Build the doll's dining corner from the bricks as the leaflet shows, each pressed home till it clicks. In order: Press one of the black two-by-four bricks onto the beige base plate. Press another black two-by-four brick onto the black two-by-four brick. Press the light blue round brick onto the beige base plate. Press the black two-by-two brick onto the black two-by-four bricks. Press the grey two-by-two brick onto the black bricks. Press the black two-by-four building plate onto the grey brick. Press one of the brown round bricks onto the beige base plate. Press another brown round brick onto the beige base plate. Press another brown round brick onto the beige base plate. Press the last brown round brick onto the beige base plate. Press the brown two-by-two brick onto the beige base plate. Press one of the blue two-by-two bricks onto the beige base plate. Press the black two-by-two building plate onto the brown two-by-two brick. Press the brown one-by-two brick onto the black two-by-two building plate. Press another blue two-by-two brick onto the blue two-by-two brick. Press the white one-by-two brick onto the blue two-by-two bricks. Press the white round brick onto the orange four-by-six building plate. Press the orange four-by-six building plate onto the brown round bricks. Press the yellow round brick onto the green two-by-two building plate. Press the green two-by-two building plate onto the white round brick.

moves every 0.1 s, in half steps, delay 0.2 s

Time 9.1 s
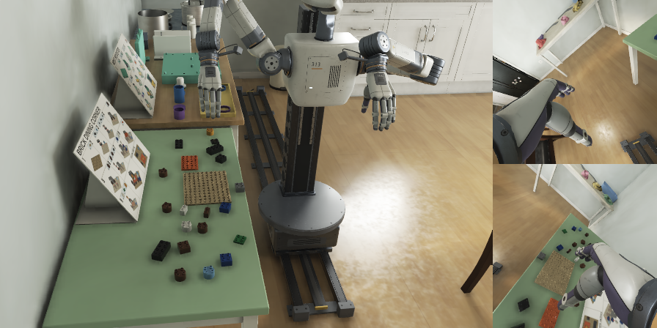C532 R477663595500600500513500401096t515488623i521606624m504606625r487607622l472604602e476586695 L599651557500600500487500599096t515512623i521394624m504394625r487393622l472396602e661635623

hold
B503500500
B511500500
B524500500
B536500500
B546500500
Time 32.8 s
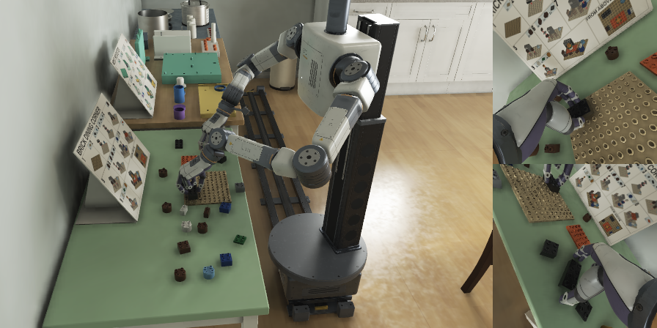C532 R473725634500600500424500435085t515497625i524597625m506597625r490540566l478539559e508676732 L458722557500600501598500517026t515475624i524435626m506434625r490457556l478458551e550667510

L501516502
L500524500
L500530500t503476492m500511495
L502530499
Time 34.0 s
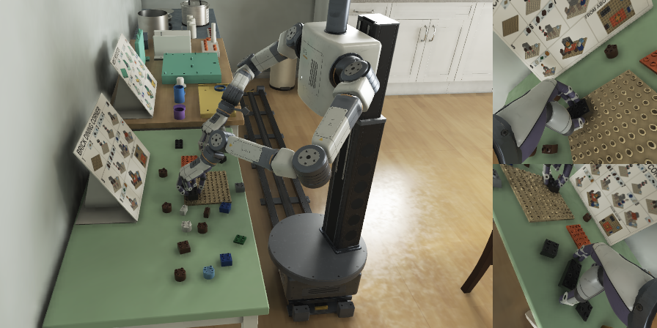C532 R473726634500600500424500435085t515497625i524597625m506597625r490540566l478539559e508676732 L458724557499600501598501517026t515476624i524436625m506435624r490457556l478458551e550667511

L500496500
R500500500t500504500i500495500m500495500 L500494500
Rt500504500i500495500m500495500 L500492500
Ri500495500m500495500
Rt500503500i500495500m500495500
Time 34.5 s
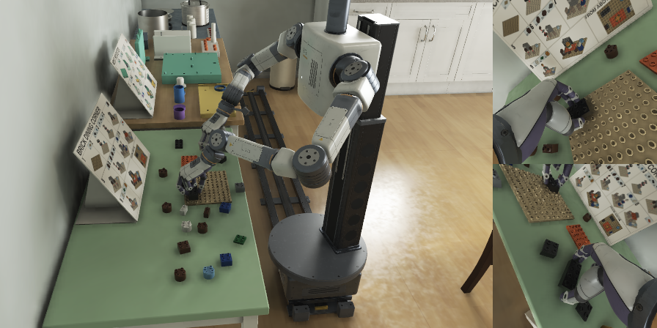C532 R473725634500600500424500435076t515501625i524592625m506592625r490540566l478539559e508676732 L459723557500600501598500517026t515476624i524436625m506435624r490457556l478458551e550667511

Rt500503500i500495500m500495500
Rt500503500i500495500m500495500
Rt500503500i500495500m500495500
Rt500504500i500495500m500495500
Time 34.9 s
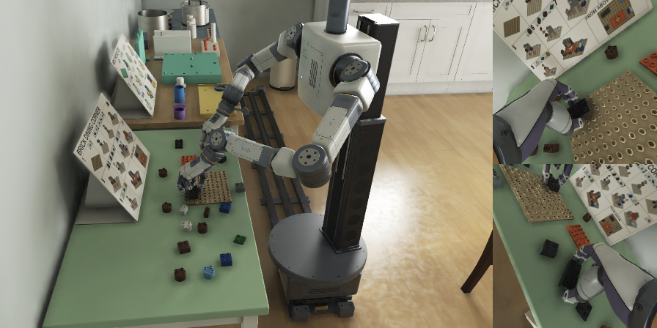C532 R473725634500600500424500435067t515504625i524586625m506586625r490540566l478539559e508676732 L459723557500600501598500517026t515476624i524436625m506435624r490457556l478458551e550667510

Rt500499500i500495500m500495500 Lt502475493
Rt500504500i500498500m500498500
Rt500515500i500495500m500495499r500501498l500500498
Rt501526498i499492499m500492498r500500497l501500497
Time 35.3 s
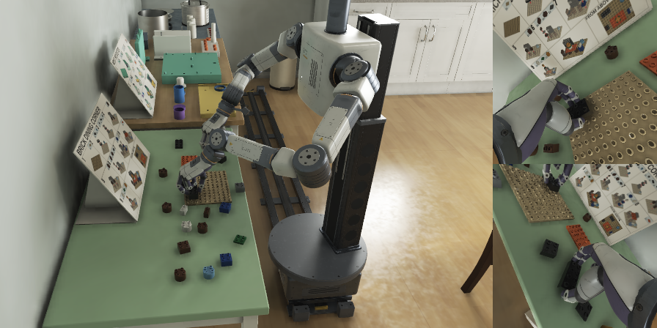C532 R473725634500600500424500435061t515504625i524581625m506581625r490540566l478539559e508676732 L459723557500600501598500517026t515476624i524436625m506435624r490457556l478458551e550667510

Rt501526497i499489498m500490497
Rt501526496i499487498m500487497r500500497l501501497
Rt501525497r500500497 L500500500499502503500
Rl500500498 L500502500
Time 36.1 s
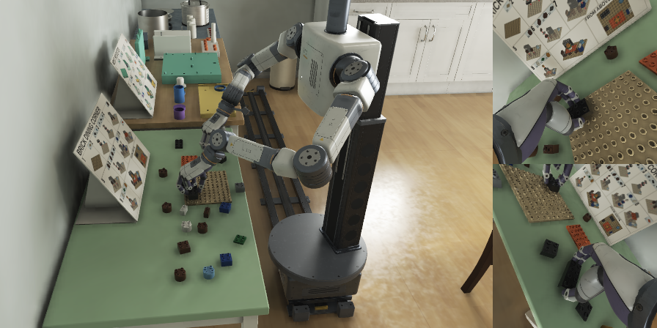C532 R473725634500600500424500435058t515508625i524581625m506581625r490540560l479540554e508676732 L459723557498600500599502516026t515476624i524436625m506435624r490457556l478458551e550667510

L500514500
Rr499501499l500501499 L500520500
L502528499
L502530499
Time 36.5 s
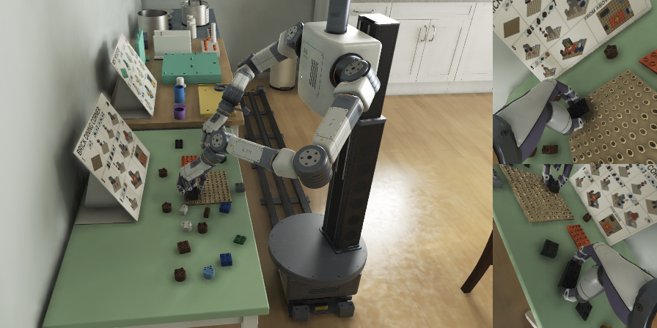C532 R473725634500600500424500435058t515508625i524581625m506581625r490541558l478541552e508676732 L458724557498600500599502516026t515476624i524436625m506435624r490457556l478458551e550668511

Rr500501499 L502530499499500498500
L502526499
L502518499
L502512499
L502508499
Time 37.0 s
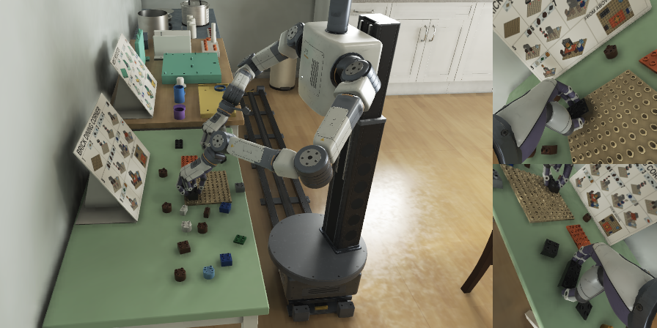C532 R473725634500600500424500435058t515508625i524581625m506581625r490542557l478542552e508676732 L458724557497600500599503516026t514476624i524436625m506435624r490457556l478458551e550668511

hold
L502508499
hold
hold
L502504499
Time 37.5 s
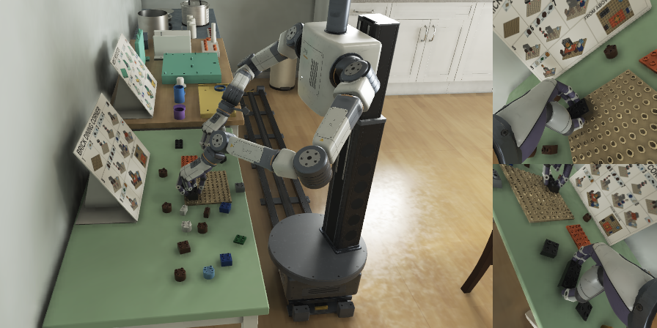C532 R473725634500600500424500435058t515508625i524581625m506581625r490542556l478542551e508676732 L458724557498600500599502516026t515476624i524436625m506435624r490457556l478458551e550668511

L502500499
L500498500
L500496500
hold
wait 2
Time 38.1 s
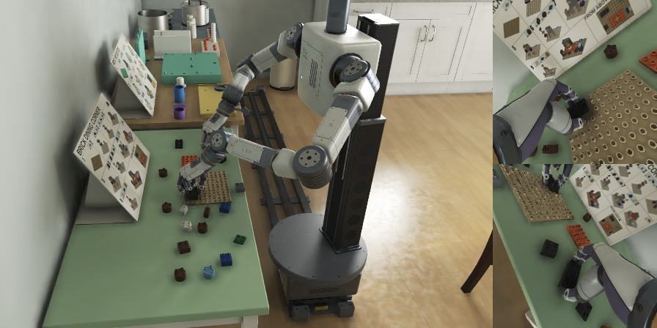C532 R473725634500600500424500435058t515508625i524581625m506581625r490542556l478542551e508676732 L459723557498600500599502516026t515476624i524436625m506435624r490457556l478458551e550668511

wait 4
L500498500500498500500
L501496502
L501498502
L500504500
L500508500
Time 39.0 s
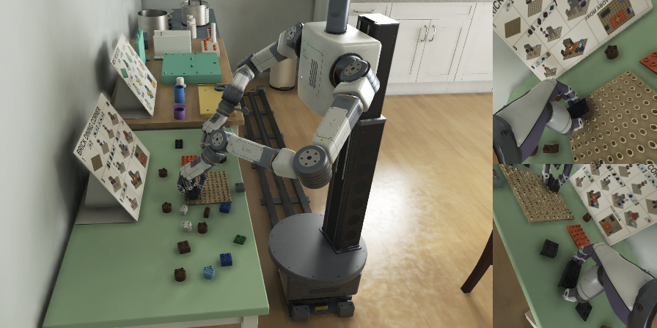C532 R473725634500600500424500435058t515508625i524581625m506581625r490542556l478542551e508676732 L459723557498600500598502517026t515476624i524436625m506435624r490457556l478458551e550668511

L500510500
L500512500
L500514500
L500522500500498500500e501504502
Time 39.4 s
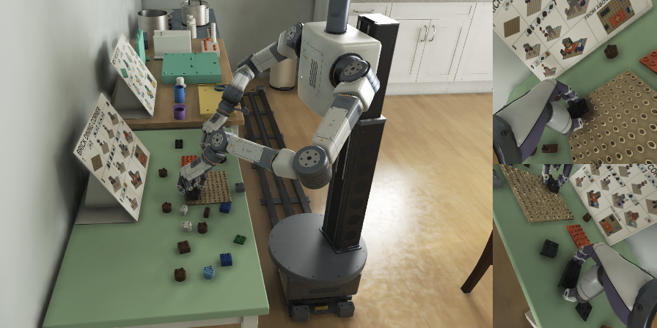C532 R473725634500600500424500435058t515508625i524581625m506581625r490542556l478542551e508676732 L459724557498600500598502517026t515476624i524436625m506435624r490457556l478458551e550668511

L502528499e501506502
L502530499
L502528499
L502522499
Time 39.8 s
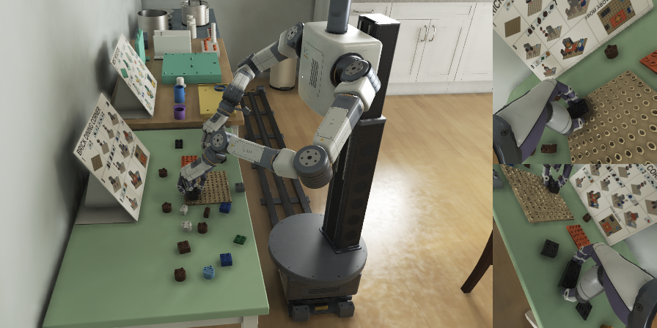C532 R473725634500600500424500435058t515508625i524581625m506581625r490542556l478542551e508676732 L459724557497600500598503518026t514476624i524436625m506435624r490457556l478458551e550668511

L502516499
L502510499
L502508499
hold
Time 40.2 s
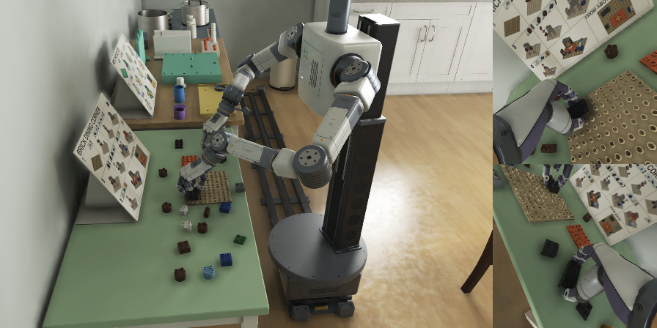C532 R473725634500600500424500435058t515508625i524581625m506581625r490542556l478542551e508676732 L459724557498600500598502518026t514476624i524436625m506435624r490457556l478458551e550668511

L500506500
Rt503525497r500501499l500500499
hold
hold
L502504499t501487497i499506498m500505498
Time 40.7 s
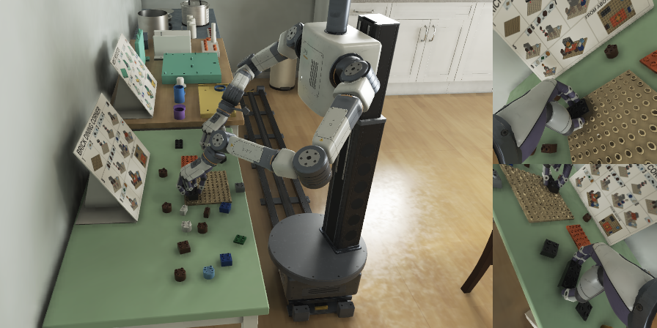C532 R473725634500600500424500435058t516508625i524581625m506581625r490542556l478542551e508676732 L459724557498600500598502518026t514476624i524436625m506435624r490457556l478458551e550668511

L502502499t500499500i500501500m500501500
Lt500502500i500498500m500498500
L500502500t500504500i500496500m500496500
Lt500510500i500487500m500489500r500501502l500501501
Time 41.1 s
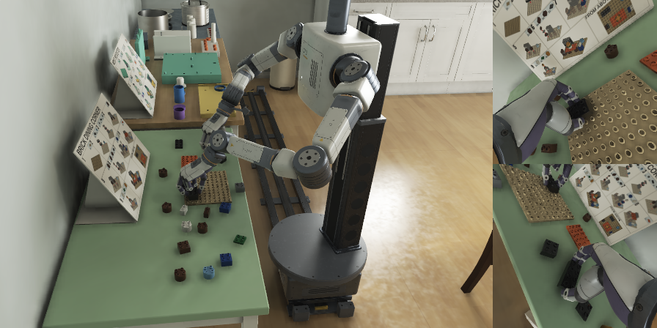C532 R473725634500600500424500435058t517508625i524581625m506581625r490543556l478542550e508676732 L459724557498600500598502518028t514477624i524435625m506434624r490457556l478458551e550668511

Rt500525497 L500498500t500513500i500484500m500486501r501503503l501503503
L500484500t501512500i500489500r500501505l501502505
L503468501t501503500m500495501r500501503
L520458502500502500500t501498500r500499505l500500502
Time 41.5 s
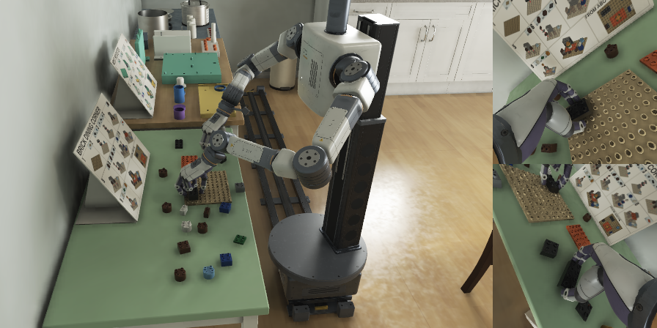C532 R473725634500600500424500435058t517508625i524581625m506581625r490543556l478542550e508676732 L459724557498600500598502518047t514486624i524423626m506424625r490458557l478460552e550668511

L537460503499504498500r500501505l500500502
L547478504500506496500t500498500r500501505
L544500503
L529520501l501500502
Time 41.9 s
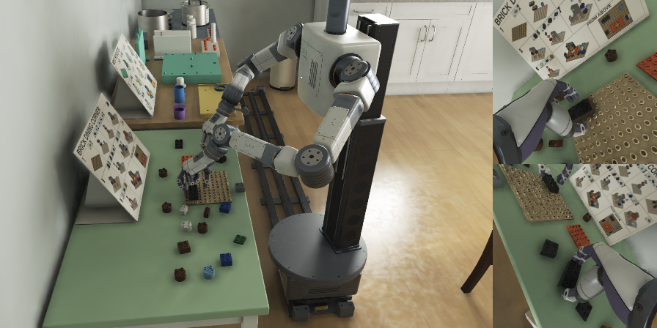C532 R473725634500600500424500435058t516508625i524581625m506581625r490543556l478542550e508676732 L461718557498600500598502517055t515489624i524419626m506419626r490459562l478461556e552666508

L514528501e508502498
L505534501e504506502
L507538500l500500501
L510544501
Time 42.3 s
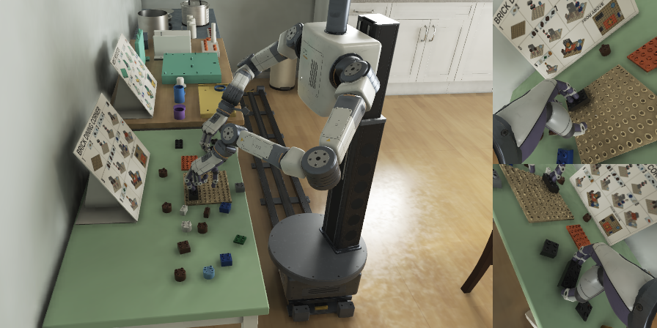C532 R473725634500600500424500435058t516508625i524581625m506581625r490543556l478542550e508676732 L468719558500600500599500515054t515488624i524419626m506419625r490460566l479461558e555666506

L512548500m501499501
Rt499525497
hold
L506524499m501500502
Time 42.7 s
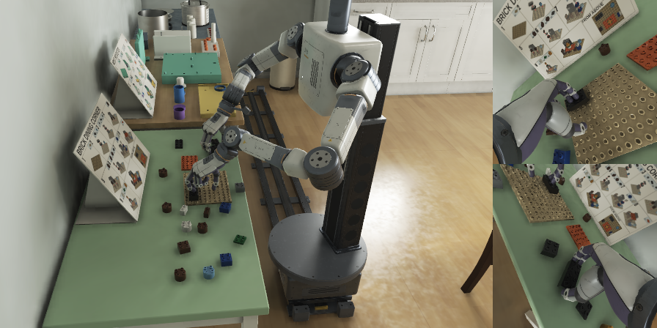C532 R473725634500600500424500435058t516508625i524581625m506581625r490543556l478542550e508676732 L468721558496600499599504515054t515488624i524420625m506419624r490460566l479461559e557667506

L502508499i500499501
L499492498m501501503
L497480499
L497482499
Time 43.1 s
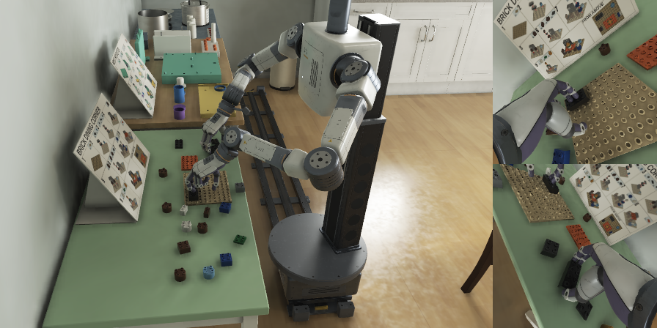C532 R473725634500600500424500435058t515508625i524581625m506581625r490543556l478542550e508676732 L468721558496600499599504515055t515488624i524418625m506418625r490460566l479461559e557667506

Li500501500m500501500
Rt502525497 Lm499500499
hold
L500500500
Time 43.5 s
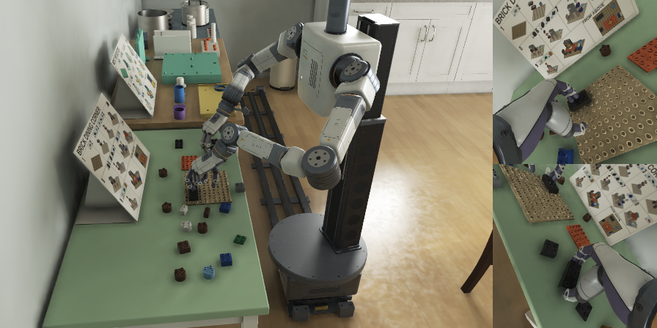C532 R473725634500600500424500435058t515508625i524581625m506581625r490543556l478542550e508676732 L468718558499600500599501515054t515488624i524418626m507419627r490460566l479461559e555665506

R502488499 Lm500500499
R500466496500498500500
R495446477498490501500
R490440445500474500500
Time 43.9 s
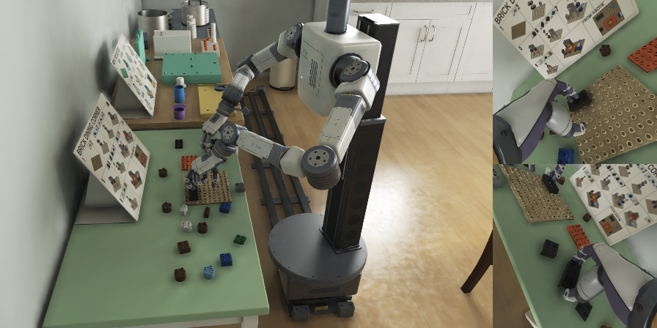C532 R473725634500600500424500435058t515508625i524581625m506581625r490543556l478542550e508676732 L468718558500600500599500515054t515488624i524419626m506419626r490460566l479461559e555665506

R486450415500464500500 L500492493
R480470395500458500500 L501476478
R482488389500458500500 L504468449
R480496386500458500500 L509474415500498500500e543462462
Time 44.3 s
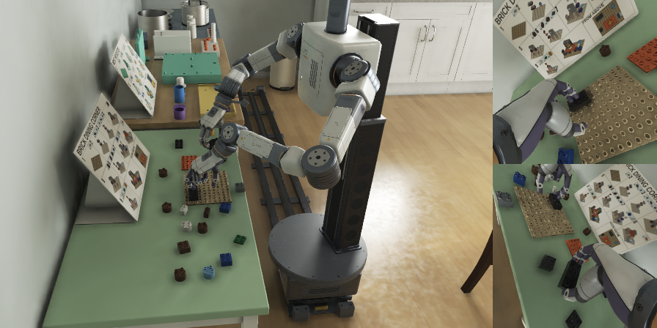C532 R472716628500600500432500427058t515508625i524581625m506581625r490543556l478542550e501675725 L468718558500600500599500515054t515488624i524419626m506419625r490460566l479461559e555665506

R481496385499458498500 L513486387500494500500e557460458
R480498386499458498500 L515496374500494500500e561462463
R480498386500458500500 L514502372500494500500e560468468
R481498388500458500500 L515504374500494500500
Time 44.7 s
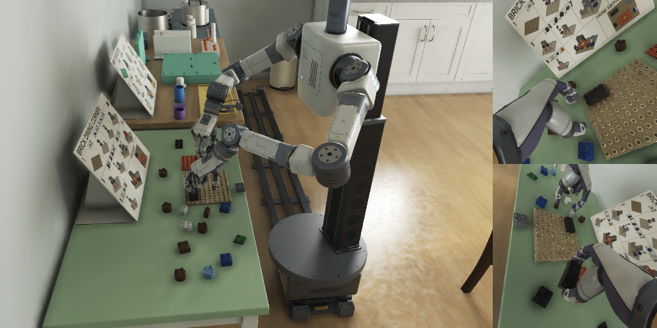C532 R468713604500600501457501410058t515508625i524581625m506581625r490543556l478542550e491676707 L470713544500600500599500517054t515488624i524419626m506419625r490460566l479461559e562659500

R481496388498458501500 L513502375500492500500
R481496388498458501500 L513500375500492500500
R481500388500458500500 L513502375500494500500
R481504388500458500500 L515502374500494500500
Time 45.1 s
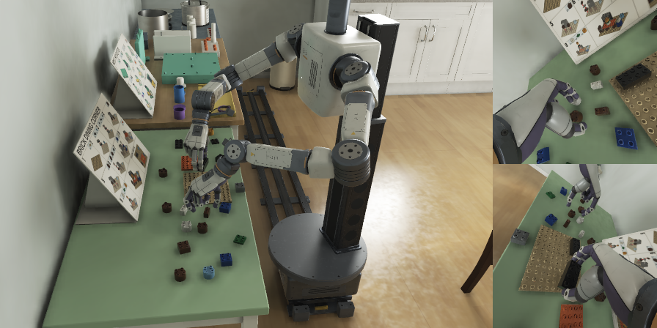C532 R464713585501600501481501402058t515508625i524581625m506581625r490543556l478542550e484673685 L472713523500600500598500520054t515488624i524419626m506419625r490460566l479461559e573653495

R483512403498466501500 L515504374500494500500
R487524433498480501500 L513502375500494500500e517482494
R492526463 L514504377498494501500e507486496
R494516487 L512506381498494501500
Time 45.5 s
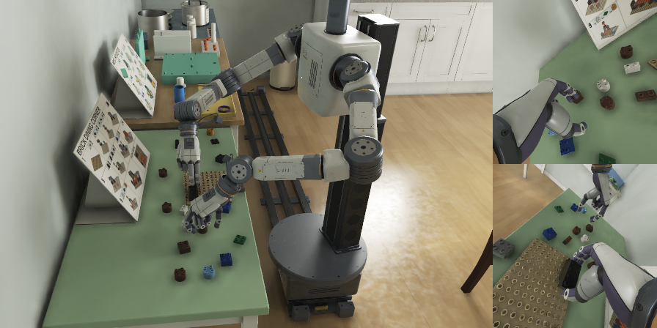C532 R461713561501600501511501401058t515508625i524581625m506581625r490543556l478542550e484667660 L475713496500600500597500525054t515488624i524419626m506419625r490460566l479461559e579650492

L510518398500494500500
L507528428500496500500
L504530460
hold
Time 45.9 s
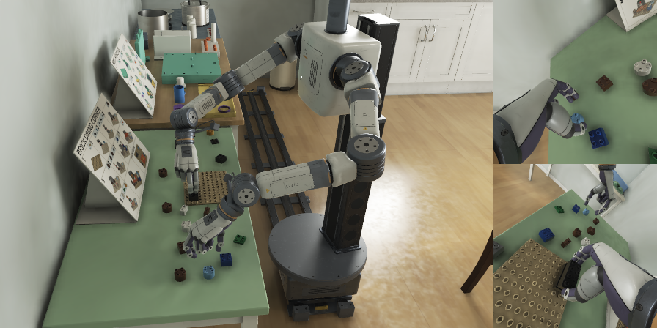C532 R460716556501600501515500401058t515508625i524581625m506581625r490543556l478542550e486667653 L477715473500600500596500529054t515488624i524419626m506419625r490460566l479461559e580648492

hold
hold
hold
hold
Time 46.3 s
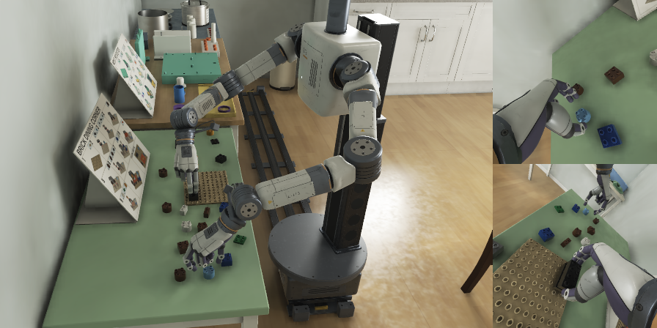C532 R459716556501600501514500401058t515508625i524581625m506581625r490543556l478542550e486667654 L478719467500600500596500529054t515488624i524419626m506419625r490460566l479461559e578650493

hold
hold
L500500500
R498500501
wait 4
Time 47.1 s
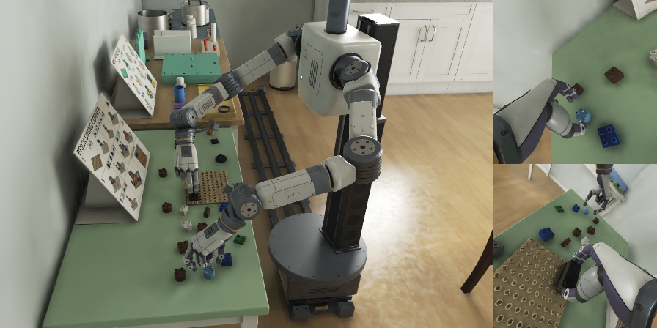C532 R459716556501600501514500401058t515508625i524581625m506581625r490543556l478542550e486667654 L478719467500600500596500529054t515488624i524419626m506419625r490460566l479461559e578650493

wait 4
R502502499501500502500
R502502496500498504500
R502504496
R502504499
R500506500
R498506501
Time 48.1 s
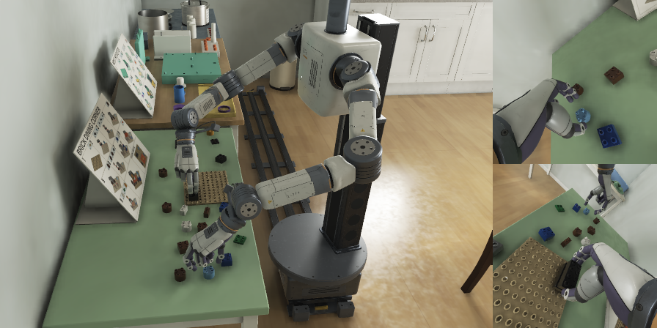C532 R459717556499600501515501401058t515508625i524581625m506581625r490543556l478542550e486667653 L478719467500600500596500529054t515488624i524419626m506419625r490460566l479461559e578650493

R500506500
R500508500
R500510500
R500514500t503525497
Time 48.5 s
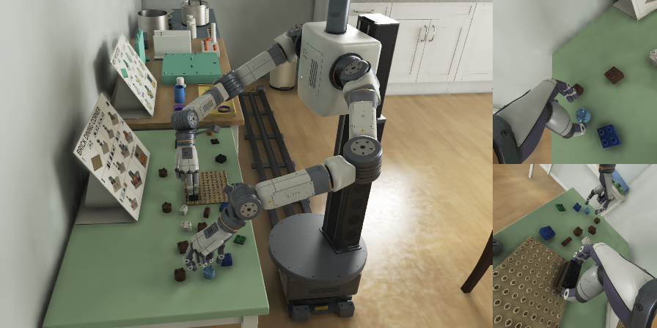C532 R459718556499600501515501401058t515508625i524581625m506581625r490543556l478542550e486667653 L478719467500600500596500529054t515488624i524419626m506419625r490460566l479461559e578650493

R500522500
R500528500
hold
R499524503
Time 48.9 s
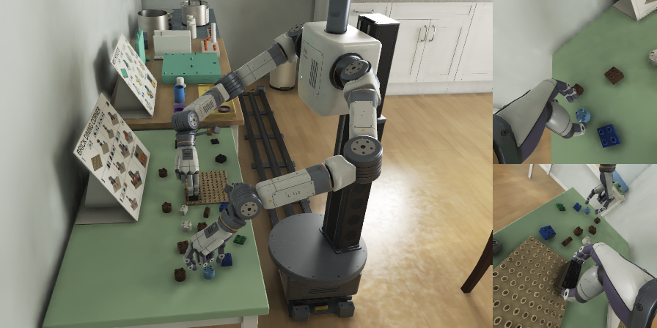C532 R459719556499600500515500401058t516507625i524580625m506580625r490543556l478542550e487668653 L478718468500600500596500529054t515488624i524419626m506419625r490460566l479461559e578650493

R499512503t502527497i499489499m499490498
R499506503
R499502503
R499498503
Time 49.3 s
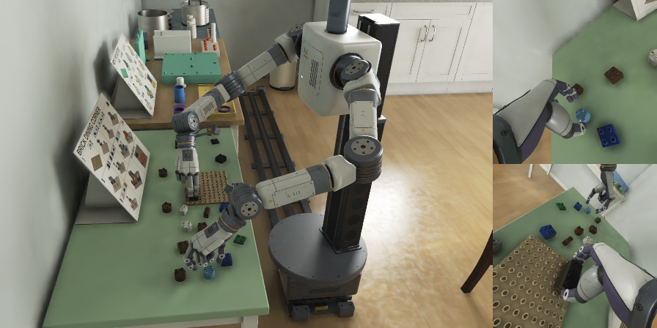C532 R460720555498600500515500401058t516507624i524580625m506580624r490543556l478542550e487668653 L478718468500600500596500529054t515488624i524419626m506419625r490460566l479461559e578650493

hold
hold
hold
hold
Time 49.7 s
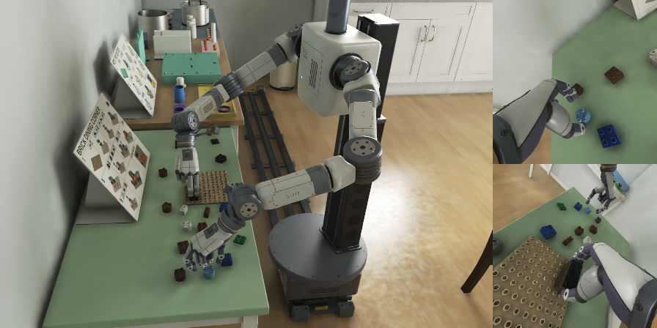C532 R460719556499600501515501401058t516507624i523580625m506580625r490543556l478542550e487668653 L478719467500600500596500529054t515488624i524419626m506419625r490460566l479461559e578650493

Rt500520498i500491499m500492499
Rt500507500i500497500m500497500
Rt500499500i500501500m500501500
Rt500497500i500503500m500503500
Rt500495500i500505500m500505500
Rt499487500i500517500m500517500r500498504l501499504
Rt499491500i500514500m500514500l500499503
Rt499496500i500509500m500509500r500498507l501498506
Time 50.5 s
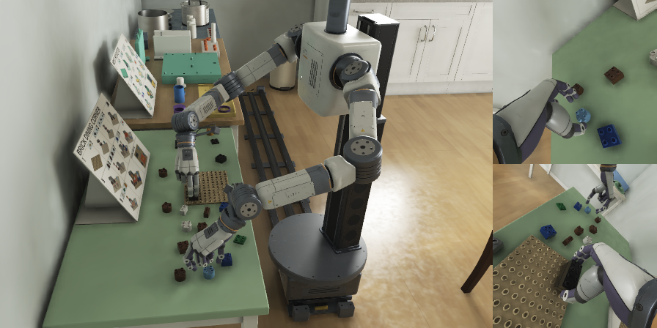C532 R459719556499600501515501401067t516503625i524585625m506585625r490543556l478542551e487668653 L478719467500600500596500529054t515488624i524419626m506419625r490460566l479461559e578650493

Rt500502500i500501500l500499503 L500498500
Rr500500504 L504480500
Rr500500502l500500502 L508468498500498500500
Rr500500502 L511486495500496500500
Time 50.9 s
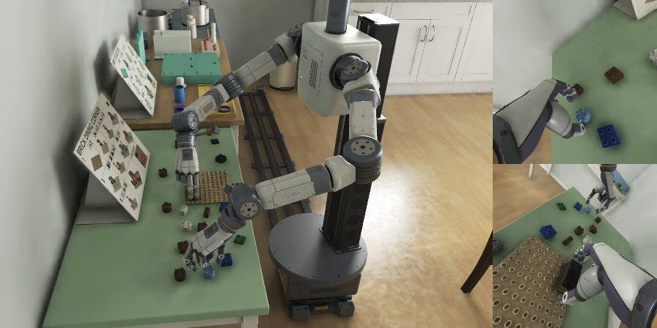C532 R459719556499600501515501401086t515496625i524597625m506597625r490540563l478540556e487668653 L478718468500600500596500529054t515488624i524419626m506419625r490460566l479461559e578650493

R500496500r500500502 L510520497
R499490498l501500502 L506530499
R499480498 L502518499
R500470500
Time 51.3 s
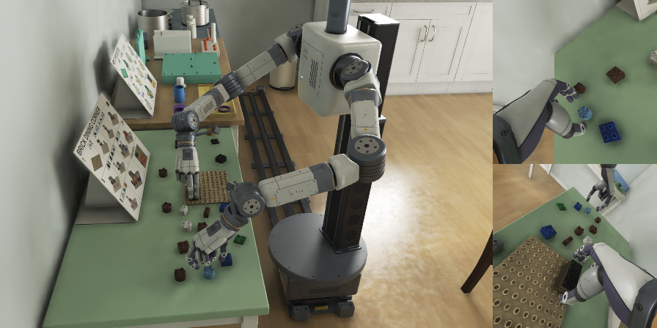C532 R460719556499600501515501401085t515497625i524597625m506597625r490541565l478539558e487668653 L480718467500600500595500531054t515488624i524419626m506419625r490460566l479461559e580649492

R501466502e488482507
R501476502
R500490500
hold
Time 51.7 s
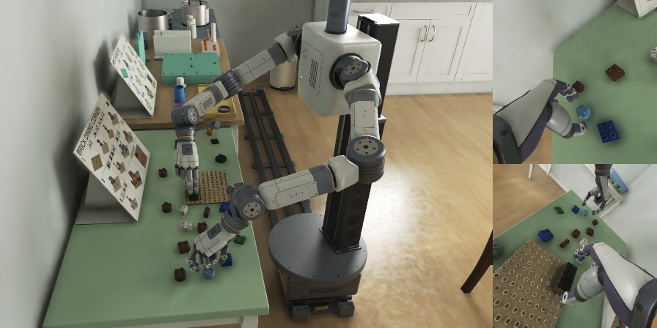C532 R459713556498600501515501401085t515497625i524597625m506597625r490541566l479539559e485666654 L480719467500600500595500531054t515488624i524419626m506419625r490460566l479461559e580649492

hold
hold
Rt500509500i500495500m500495500 L500514500t500495500i500505499m500505500
L500528500
Rt499503499m500495500 L500534500t500495500i500505500m500505500
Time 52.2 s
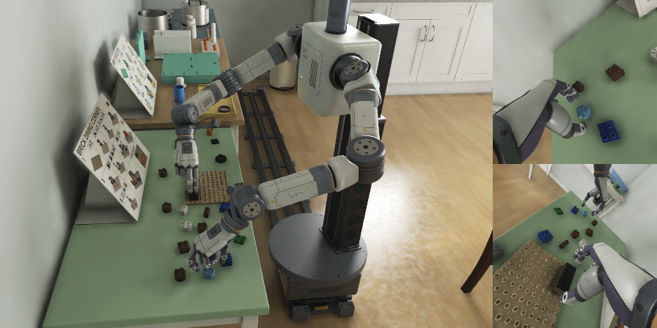C532 R459713556499600501515501401085t515497625i524597625m506597625r490541566l479539559e485665654 L480719467500600500595500531054t515488624i524419626m506419625r490460566l479461559e580649492

R499500503t499502499i500496500m500495500 L500528500t500496500i500504500m500505500
R498496520t500502500i500498500m500497500 L500516500t500496500i500504500m500505500
R496494540499502498500t500512500i500494500m500494499r500500498l500500498 Li500505500m500505500
R492498556t500504500i500498500m500498500r500499500l500499500 Lt500496500i500504500m500505500
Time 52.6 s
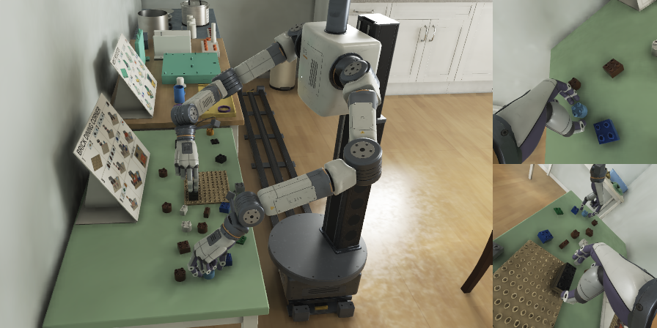C532 R459713556499600501515501401071t515504624i524591625m506590625r490541566l479539559e485665654 L480724467500600500595500531041t515482624i524426625m506426625r490460566l479461559e579652493

R493504558499502498500t500498500m501500500r500500501l500500501 Lt500496500i500504500m500505500
R494514541 Li500505500m500505500
R500524519m500501500 Lt499496500m500505500
R500532504 Lt499496500i500504500m500505500
